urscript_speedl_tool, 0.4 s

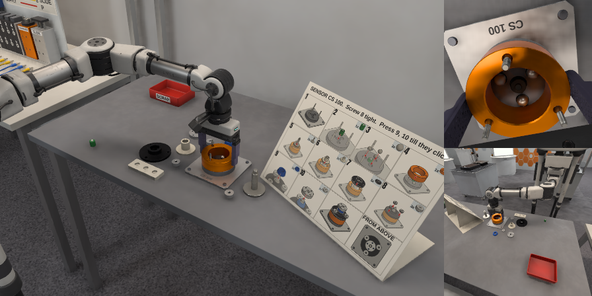R -8 644 903, 0 100 0, -84 0 55, 99. Base. Camera 693, 0 57 82, 100 0 0

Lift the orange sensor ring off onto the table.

speedl(in_tool([0.001, 0.000, -0.112, 0.00, 0.00, 0.00]), a=5)
rq_move(49)
set_base([0.000, 0.000, 0.000])
